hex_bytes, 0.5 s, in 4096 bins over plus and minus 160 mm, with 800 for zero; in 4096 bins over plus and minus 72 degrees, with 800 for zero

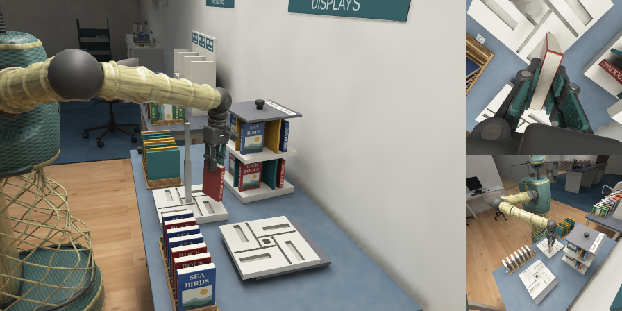R -47 525 1150, -5 100 -1, 72 4 69, 20. Base. Camera 725, 1 39 92, 100 -4 0

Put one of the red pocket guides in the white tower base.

C2595D83E84A7C92B2FFF800800800
